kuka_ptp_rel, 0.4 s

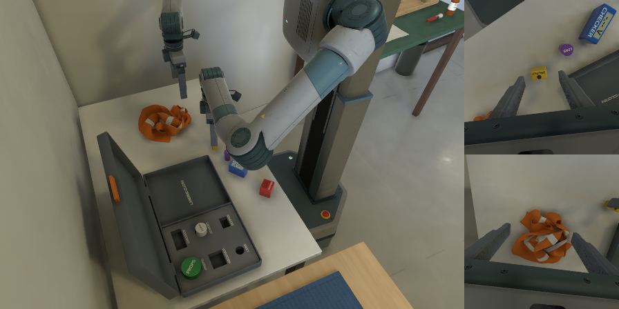R joints 71 44 -87 119 -108 88 -105, 502 -195 166, 0 0 -100, -1 100 0, 128. L joints 59 21 -93 115 58 -91 78, 431 26 69, 1 2 -100, 29 96 2, 70. Torso joints 802. Base. Camera 680 922 1005, -22 -63 -75, -94 33 1

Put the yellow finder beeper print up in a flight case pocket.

R: PTP_REL {A1 0.15, A2 -0.07, A3 0.09, A4 0.20, A5 0.18, A6 0.19, A7 0.22}
L: PTP_REL {A1 -0.09, A2 0.23, A3 -0.03, A4 0.11, A5 -0.11, A6 0.08, A7 -0.08}
